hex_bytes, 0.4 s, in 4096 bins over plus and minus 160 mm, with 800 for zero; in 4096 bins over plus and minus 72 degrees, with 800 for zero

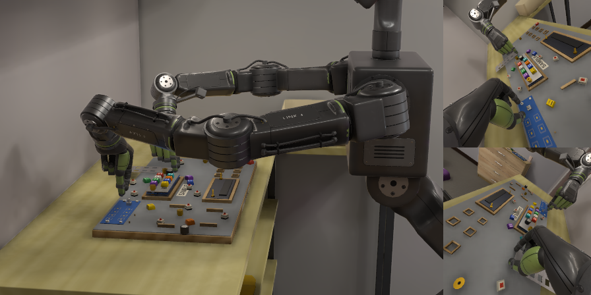R -123 548 1883, 15 99 -1, -7 0 -100, 8, tips 16 31 125, 15 64 125, 7 44 74, -10 40 66, -22 40 60. L -225 519 1606, 0 100 1, -12 1 -99, 9, tips 15 -30 125, 15 -63 125, 6 -44 75, -10 -40 66, -21 -39 60. Base. Camera 581, 0 26 97, 100 0 0

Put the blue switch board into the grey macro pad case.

8148047758008008009FD8216FA8007FE90B7FE8008008008008008008008008007FB802803800800800E8D800800800800800800800800800800800800800800800800800800
